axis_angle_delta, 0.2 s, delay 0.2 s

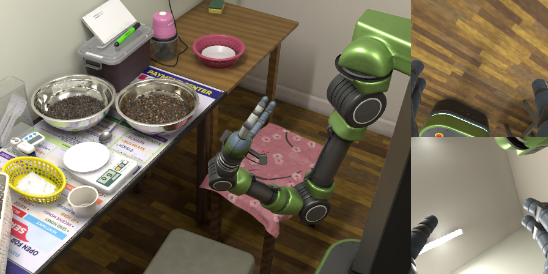R 291 -391 1127, -54 27 80, -84 -21 -50, 104, tips 0 -61 145, 12 60 147, -12 60 147. L 718 221 561, 3 -1 -100, 45 -89 2, 126, tips 0 75 145, 12 -74 147, -12 -74 147. Camera 1275 26 1881, -67 -40 -63, -52 85 1

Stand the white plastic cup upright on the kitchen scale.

right position: 3.7 -6.2 -4.2; rotation: 0.84 0.46 0.29 38.2; gripper: 10.4; thumb: 0.0 0.0 0.1; index: 0.0 0.0 0.0; middle: 0.0 0.0 0.0
left position: 0.0 0.0 0.0; rotation: -0.61 -0.79 0.06 0.1
